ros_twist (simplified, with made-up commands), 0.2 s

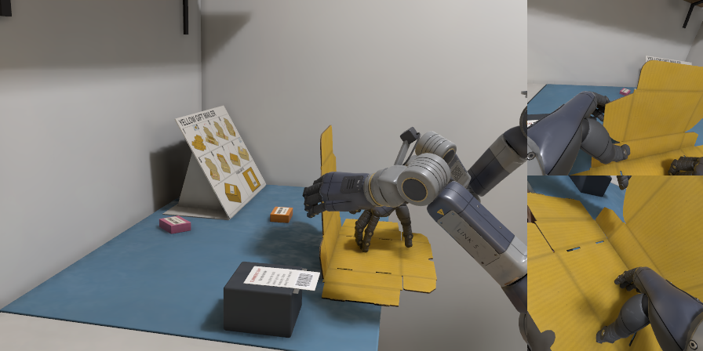R 428 -31 839, -2 -5 -100, 92 40 -4, 89, tips 15 -6 124, 21 99 126, 4 99 125, -12 100 122, -28 100 105. L 532 138 969, 23 -74 -63, -97 -9 -24, 59, tips 15 -9 124, 22 -82 126, 4 -85 125, -12 -84 122, -27 -87 109. Base. Camera 431 1205 1253, 22 -95 -21, -97 -23 1

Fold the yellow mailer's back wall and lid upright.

right_twist: {linear: {x: 0.000, y: 0.000, z: 0.000}, angular: {x: 0.00, y: 0.00, z: 0.00}}
right_gripper: {position: 0.093}
right_thumb: {thumb_x: 0.000, thumb_y: 0.000, thumb_z: 0.000}
right_index: {index_x: 0.000, index_y: 0.000, index_z: 0.000}
right_middle: {middle_x: 0.000, middle_y: 0.000, middle_z: 0.000}
right_ring: {ring_x: 0.000, ring_y: 0.000, ring_z: 0.000}
right_little: {little_x: 0.000, little_y: 0.000, little_z: 0.000}
left_twist: {linear: {x: -0.017, y: -0.004, z: -0.038}, angular: {x: -0.53, y: 0.40, z: 0.14}}
left_gripper: {position: 0.058}
left_thumb: {thumb_x: 0.000, thumb_y: 0.000, thumb_z: 0.000}
left_index: {index_x: 0.000, index_y: 0.000, index_z: 0.000}
left_middle: {middle_x: 0.000, middle_y: 0.000, middle_z: 0.000}
left_ring: {ring_x: 0.000, ring_y: 0.000, ring_z: 0.000}
left_little: {little_x: 0.000, little_y: 0.000, little_z: 0.000}
cmd_vel: {linear: {x: 0.000, y: 0.000}, angular: {z: 0.00}}
